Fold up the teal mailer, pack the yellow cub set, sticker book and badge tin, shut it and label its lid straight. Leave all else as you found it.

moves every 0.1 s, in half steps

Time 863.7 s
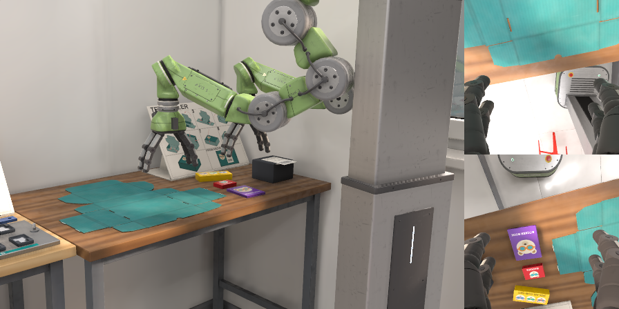C512 R512588684500600500414500448126t518426647i518574647m482574647r482426647e582540655 L456585622500600500586500551126t518574647i518426647m482426647r482574647e524543592

R502498500 L502498500
B500503502
B501511508
R502500498 B501523516
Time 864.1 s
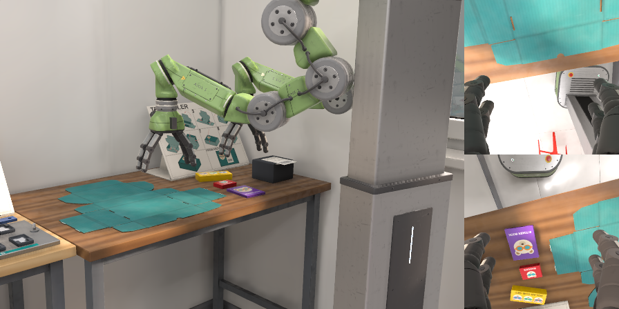C512 R511587683500600500415500448126t518426647i518574647m482574647r482426647e580540654 L455585620500600500585501552126t518574647i518426647m482426647r482574647e523543591

L497502494 B501534524
B501543531
B502550536
B502555538
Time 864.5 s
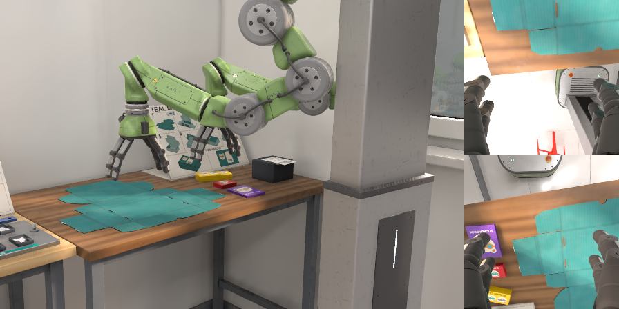C512 R484588665500600500421500439126t518426647i518574647m482574647r482426647e560540645 L435585597500600500580500560126t518574647i518426647m482426647r482574647e509543577

B502557540
B501556540
B501552537
B501546533
